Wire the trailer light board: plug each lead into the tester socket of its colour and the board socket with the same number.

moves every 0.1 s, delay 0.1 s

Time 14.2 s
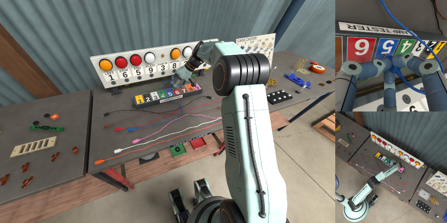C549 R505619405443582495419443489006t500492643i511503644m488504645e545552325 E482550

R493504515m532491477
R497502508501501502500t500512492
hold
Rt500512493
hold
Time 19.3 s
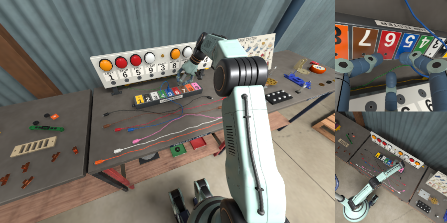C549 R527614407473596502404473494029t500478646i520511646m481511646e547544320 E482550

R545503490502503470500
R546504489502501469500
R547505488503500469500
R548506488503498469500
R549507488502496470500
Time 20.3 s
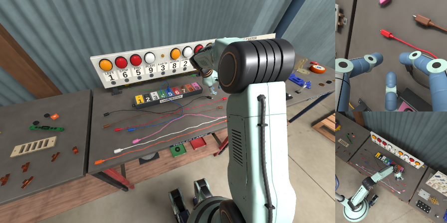C549 R577621397563576515425565487029t500478646i519511646m481511646e543535311 E482550

R517525497499493490500
R509520499500495494500
R504512500
hold
hold
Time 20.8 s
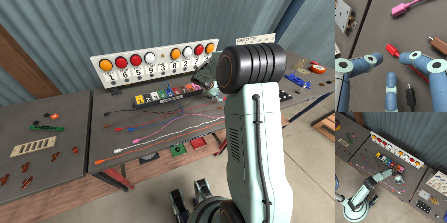C549 R584630397571567521436574480029t500478646i519511646m481511646e544537314 E482550

hold
R506504502500498500500
R513508503500497500500
R516511504500496500500
R516512504500496500500
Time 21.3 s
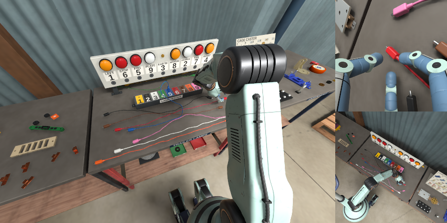C549 R588633398570567524437574478029t500478646i519511646m481511646e545538315 E482550

R514512504
R512510504
R508507503
R505504501
hold
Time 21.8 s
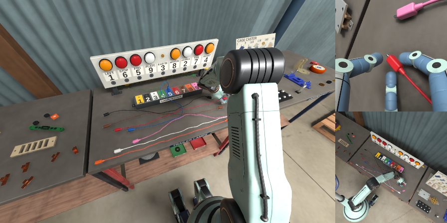C549 R594638400570567525437574477029t500478646i519511646m481511646e548541317 E482550

hold
hold
R500502500t500511500i490495500m510494500
R500503500
R500503500t500504500i497499500m503498500
R500503500t500505497i491495495m508495495
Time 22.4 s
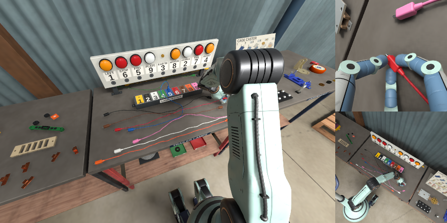C549 R594639400570567525437574477013t500487646i514507647m486507647e548541318 E482550

R500503500t500512493i481490488m518490488
Rt500520488i473485480m527486480
R500501500t500517489i472487478m528487479
R500501500t500514491i472488479m528488479
Rm528489479
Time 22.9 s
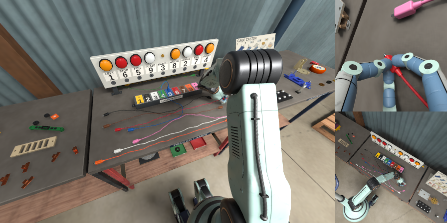C549 R594640400570567525437574477005t500493642i511503644m488502644e548542318 E482550

hold
hold
R498492500500501501500i472489479
R495481500500503502500
R490470501500506504500
R483464503500509508500m529490479
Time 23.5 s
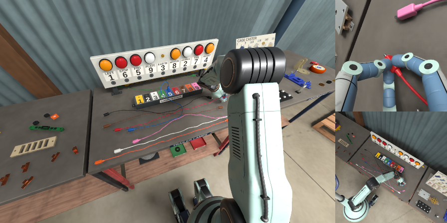C549 R591630400568570521432571481005t500493642i511503644m488502644e547539316 E482550

R473467506500512515500
R465474509500513520500i471490479
R461484512499512523500
R459491513498511526500
R459495513498509527500
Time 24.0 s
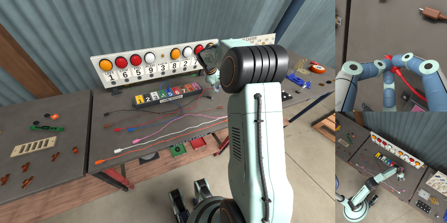C549 R570620405538592507408538497004t500494642i511503644m488503644e547540316 E482550

R461497513498506528500
R462498512497504528500
R463498512497502529500m529491479
R464499512497500529500i471490479
R465499511497498529500t500512492
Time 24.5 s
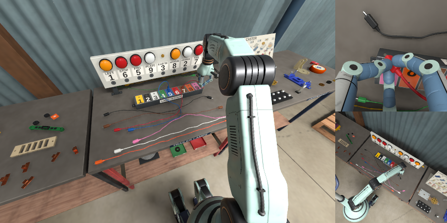C549 R549619410493600501400493501004t500494642i511503644m488503644e551549324 E482550

R463500510498496528500
R460502509499495528500m530491479
R459504507500495525500
R459505505500495522500i470491479
R461506502499497517500
